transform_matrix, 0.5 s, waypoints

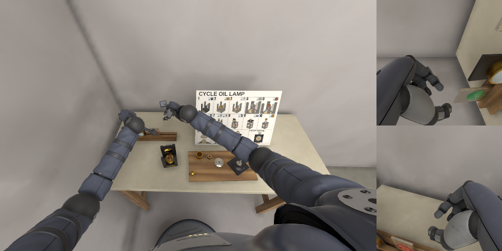R 651 -15 155, 21 54 -82, 97 -24 9, 6, tips 15 31 124, 16 62 125, 7 43 74, -10 40 66, -21 39 60. L 675 202 119, 24 66 -71, -97 23 -11, 13, tips 15 -27 125, 15 -66 126, 6 -44 74, -10 -40 66, -22 -39 59. Camera 125 -17 708, 61 -14 -78, -22 -97 0
right matrix: 0.142 0.967 0.210 0.651 0.810 -0.235 0.537 -0.015 0.569 0.094 -0.817 0.155; gripper: 0.006; thumb: 0.015 0.031 0.124; index: 0.016 0.062 0.125; middle: 0.007 0.043 0.074; ring: -0.010 0.040 0.066; little: -0.021 0.039 0.060
left matrix: -0.091 -0.967 0.236 0.675 -0.717 0.228 0.659 0.202 -0.691 -0.109 -0.714 0.119; gripper: 0.013; thumb: 0.015 -0.027 0.125; index: 0.015 -0.066 0.126; middle: 0.006 -0.044 0.074; ring: -0.010 -0.040 0.066; little: -0.022 -0.039 0.059

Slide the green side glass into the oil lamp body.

right matrix: 0.144 0.965 0.219 0.652 0.811 -0.242 0.533 -0.015 0.568 0.101 -0.817 0.155; thumb: 0.015 0.032 0.124; index: 0.015 0.062 0.125; middle: 0.007 0.043 0.073
left matrix: -0.094 -0.968 0.231 0.674 -0.718 0.227 0.658 0.202 -0.690 -0.104 -0.717 0.116; gripper: 0.006; thumb: 0.015 -0.031 0.125; index: 0.015 -0.063 0.126; ring: -0.010 -0.040 0.065; little: -0.021 -0.038 0.059
